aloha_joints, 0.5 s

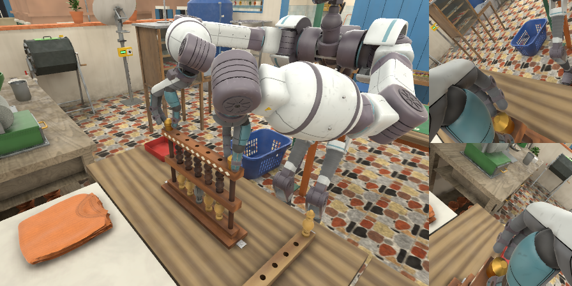R joints 127 36 -98 92 72 -115 135, 789 -231 283, 0 0 -100, 10 -100 0, 39, tips 21 29 153, 33 88 155, 9 88 154. L joints 106 17 -55 56 101 -113 -89, 820 71 284, -1 0 -100, 69 72 -1, 41, tips 21 -27 153, 34 -88 155, 9 -88 154. Torso joints 437. Base. Camera 1247 396 623, -65 -59 -49, -67 74 0
[1.844, 0.303, -0.960, 0.969, 1.771, -1.966, -1.557, 0.34, 0.021, -0.027, 0.153, 0.034, -0.088, 0.155, 0.009, -0.088, 0.154, 2.215, 0.621, -1.711, 1.605, 1.261, -2.008, 2.352, 0.33, 0.021, 0.029, 0.153, 0.033, 0.088, 0.155, 0.009, 0.088, 0.154, 0.437, 0.000, 0.000, 0.000]

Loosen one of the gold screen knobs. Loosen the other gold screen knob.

[2.038, 0.263, -1.395, 0.824, 2.034, -2.015, -1.990, 0.16, 0.021, -0.039, 0.153, 0.034, -0.079, 0.155, 0.009, -0.078, 0.154, 2.268, 0.581, -1.796, 1.540, 1.382, -2.008, 2.491, 0.25, 0.021, 0.027, 0.153, 0.033, 0.079, 0.155, 0.009, 0.078, 0.154, 0.436, 0.000, 0.000, 0.000]
